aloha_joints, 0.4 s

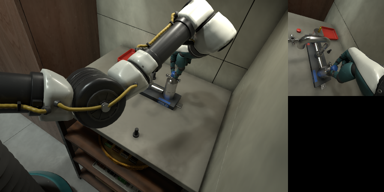R joints 56 35 58 53 -94 -52, 586 -463 137, 0 0 -100, 77 64 0, 5, tips 15 32 124, 16 61 125, 7 44 68, -9 40 59, -21 39 54. Torso joints 353. Base. Camera 73 -540 500, 68 23 -70, 43 -90 11
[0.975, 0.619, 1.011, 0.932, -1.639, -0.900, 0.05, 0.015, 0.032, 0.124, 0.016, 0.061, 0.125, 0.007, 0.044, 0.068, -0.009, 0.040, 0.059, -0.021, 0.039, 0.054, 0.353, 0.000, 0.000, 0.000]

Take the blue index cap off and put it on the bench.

[1.005, 0.621, 1.017, 0.924, -1.670, -0.885, 0.00, 0.021, 0.076, 0.099, 0.024, 0.021, 0.100, 0.007, 0.044, 0.064, -0.009, 0.041, 0.057, -0.021, 0.040, 0.051, 0.353, 0.000, 0.000, 0.000]
